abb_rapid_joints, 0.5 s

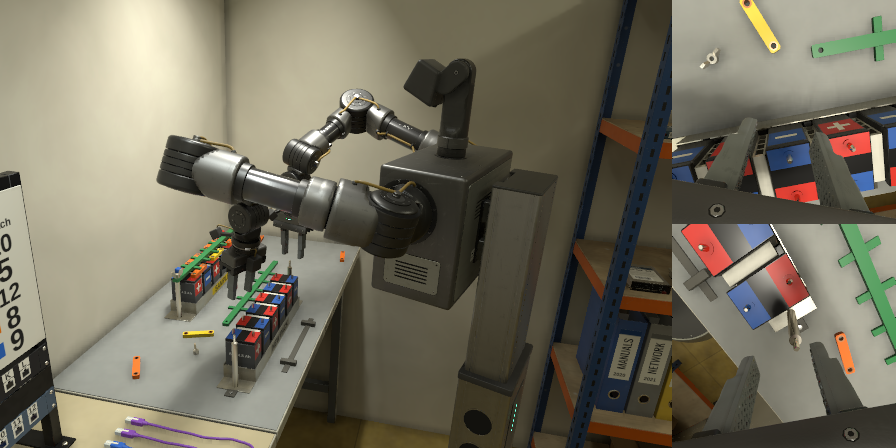R joints 110 5 -120 100 -58 15 -87, 501 -61 167, 1 1 -100, 100 1 1, 44. L joints 105 26 -115 118 -67 -6 -5, 487 184 148, 16 -1 -99, -8 -100 0, 46. Torso joints 775. Base. Camera -295 1071 749, 47 -82 -33, -86 -52 5
T_ROB_R: MoveAbsJ [110.4,4.9,-120.4,99.9,-58.3,15.0,-86.9], vmax, fine, tool0;
T_ROB_R: g_MoveTo 43.9;
T_ROB_L: MoveAbsJ [104.5,26.2,-114.8,118.2,-67.4,-5.8,-4.6], vmax, fine, tool0;
T_ROB_L: g_MoveTo 45.9;
Set_torso [775.4];
Set_base [0.0,0.0,0.0];

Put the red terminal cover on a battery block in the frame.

T_ROB_R: MoveAbsJ [106.6,21.9,-122.5,103.5,-61.0,9.1,-52.6], vmax, fine, tool0;
T_ROB_L: MoveAbsJ [96.8,8.8,-114.9,91.9,-62.3,-13.0,-11.6], vmax, fine, tool0;
Set_torso [776.8];
